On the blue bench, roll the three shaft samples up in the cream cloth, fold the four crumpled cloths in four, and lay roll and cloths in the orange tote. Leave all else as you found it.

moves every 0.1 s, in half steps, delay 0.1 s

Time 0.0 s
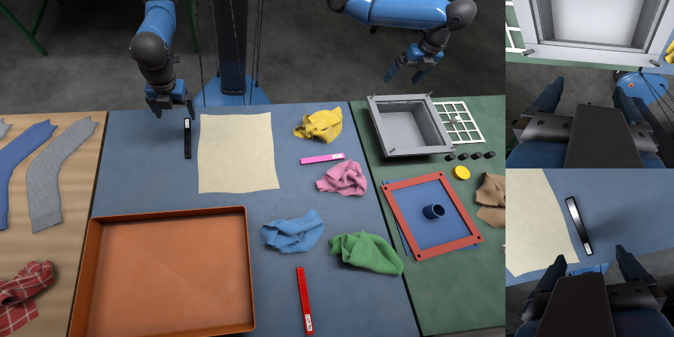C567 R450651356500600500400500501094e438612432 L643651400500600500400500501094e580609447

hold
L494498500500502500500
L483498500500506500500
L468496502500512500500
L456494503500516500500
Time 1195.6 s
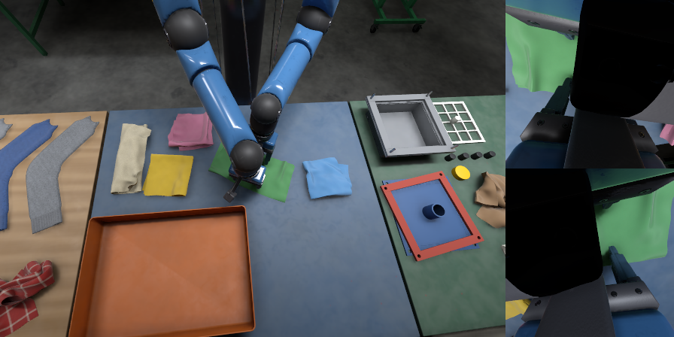C567 R506675311504599510594500466070e468593372 L514675332496599488406500534070e551606409

hold
L503508501500500500492
hold
R498504501502500499492 L503508501500500500495
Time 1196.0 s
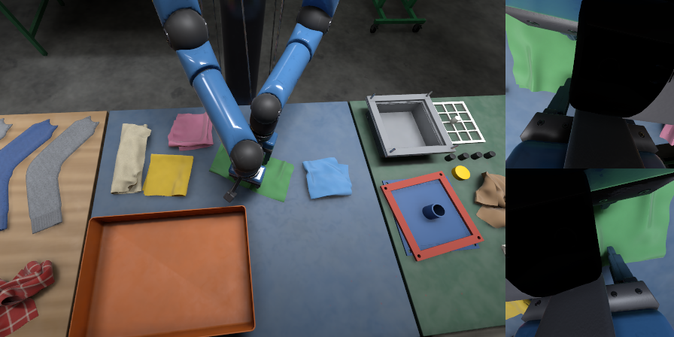C567 R506675311504599510594500466063e468593372 L514675332496599488406500534062e551606409

hold
hold
L501508502
R501504502500500500495 L501508502500500500493
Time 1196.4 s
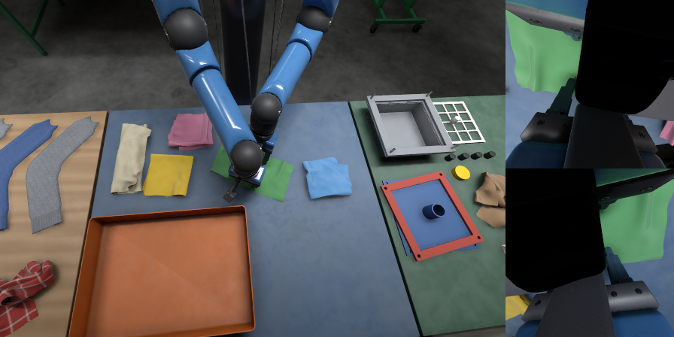C567 R506675311504599511594500466056e468593372 L514675332496599488406500534057e551606410

hold
hold
hold
R500504500502500499493 L503508501502500499494
hold
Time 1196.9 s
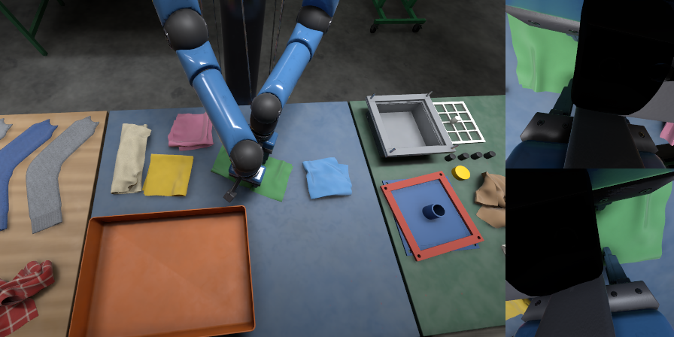C567 R506675312504599511594500466051e468593372 L514675332496599488406500534050e552606410

hold
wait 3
R498506501500500500493 L501508502500500500492
hold
hold
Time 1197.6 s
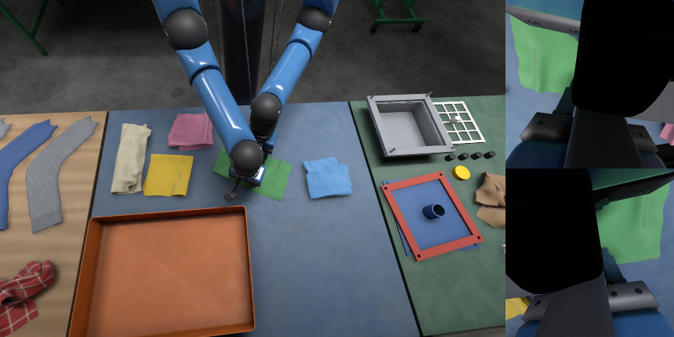C567 R506675312504599511594500466044e468593372 L514675332496599488406500534044e551606409

R500504500501500502504
hold
hold
R498504501502500499492 L503508501500500500493
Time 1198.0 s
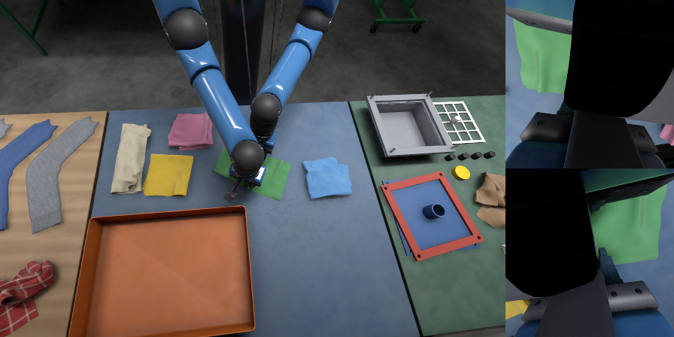C567 R507675311504599511594500466038e468593372 L513675332496599488406500534037e551606409

hold
hold
R498506501500500500500
hold
